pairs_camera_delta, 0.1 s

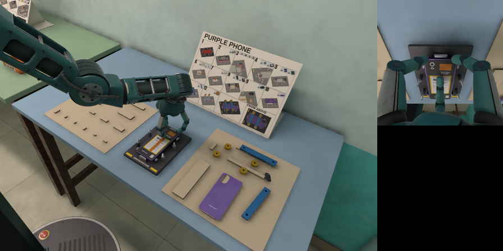R -70 11 976, -7 74 67, 44 62 -65, 56, tips 0 -36 152, 31 18 153, -31 18 152. Base. Camera 719, 6 -73 -68

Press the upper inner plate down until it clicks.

position x=+0 y=-1 z=-1 grip=+1 thumb thumb_x=+0 thumb_y=+0 thumb_z=+0 index index_x=+1 index_y=+0 index_z=+0 middle middle_x=+0 middle_y=+1 middle_z=+1 | base forward=+0 left=+0 turn_left=+0.0
